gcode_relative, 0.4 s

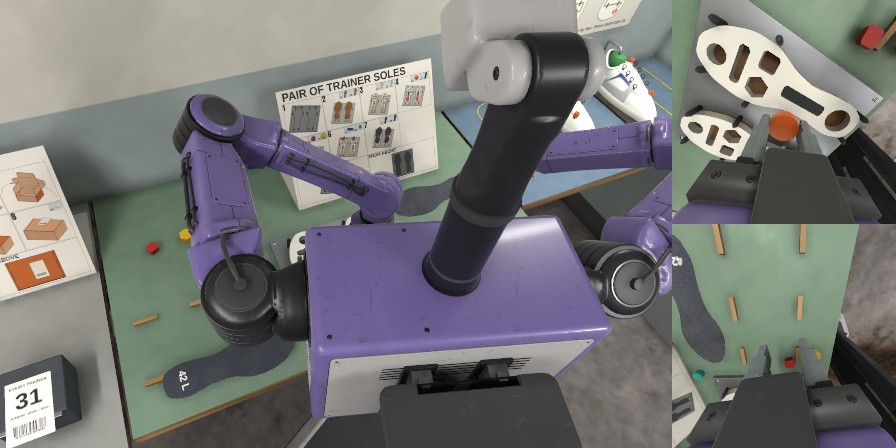R 394 -252 122, 0 0 -100, -89 -46 0, 42. L 348 10 81, 0 0 -100, -79 -61 0, 40. Base. Camera -231 190 968, 60 -10 -79, -10 -99 5

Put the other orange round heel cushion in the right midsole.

T2 G91 G1 X-44.3 Y-39.1 Z-6.6 A-0.2 B0.1 C8.9 S29.9
